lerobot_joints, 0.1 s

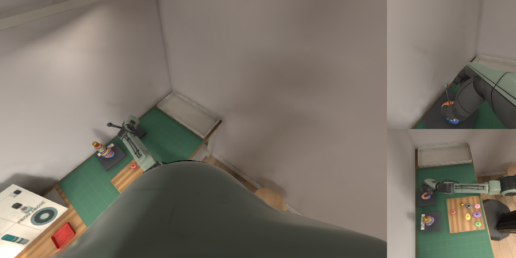R joints -34 27 59 -27 -39 89, 720 397 151, 29 56 -78, 89 -45 0, 36, tips 20 18 149, 19 94 150, 8 52 89, -13 49 80. Torso joints 816. Base. Camera 99 -9 980, 53 -7 -84, -13 -99 0
{"j1.pos": -34.1, "j2.pos": 26.6, "j3.pos": 58.7, "j4.pos": -26.9, "j5.pos": -38.8, "j6.pos": 88.6, "grip.pos": 31, "thumb_x.pos": 19.7, "thumb_y.pos": 17.8, "thumb_z.pos": 148.6, "index_x.pos": 19.3, "index_y.pos": 93.9, "index_z.pos": 149.8, "middle_x.pos": 8.0, "middle_y.pos": 52.1, "middle_z.pos": 89.1, "ring_x.pos": -13.4, "ring_y.pos": 48.5, "ring_z.pos": 79.7, "t1.pos": 815.5, "forward.pos": 0.0, "left.pos": 0.0, "turn_left.pos": 0.0}

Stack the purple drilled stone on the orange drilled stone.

{"j1.pos": -34.0, "j2.pos": 25.2, "j3.pos": 61.0, "j4.pos": -26.3, "j5.pos": -39.5, "j6.pos": 87.8, "grip.pos": 32, "thumb_x.pos": 19.6, "thumb_y.pos": 18.0, "thumb_z.pos": 148.6, "index_x.pos": 19.4, "index_y.pos": 94.1, "index_z.pos": 149.9, "middle_x.pos": 8.0, "middle_y.pos": 52.1, "middle_z.pos": 88.7, "ring_x.pos": -13.4, "ring_y.pos": 48.5, "ring_z.pos": 79.9, "t1.pos": 815.5, "forward.pos": 0.3, "left.pos": 0.0, "turn_left.pos": 0.0}
